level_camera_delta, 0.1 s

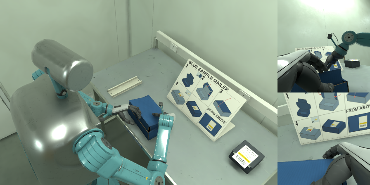R 132 1005 774, -47 64 61, 88 39 28, 84, tips 21 -2 125, 21 96 125, 5 99 125. L -19 972 719, 72 58 -39, -70 56 -45, 38, tips 15 -22 124, 21 -72 126, 4 -78 125. Base. Camera 1093, 0 72 69, 100 0 0

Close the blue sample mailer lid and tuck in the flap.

R499502500500500499499t494500500i500499500m500499500 L504481523496500511497t500500500i500501500m500506500
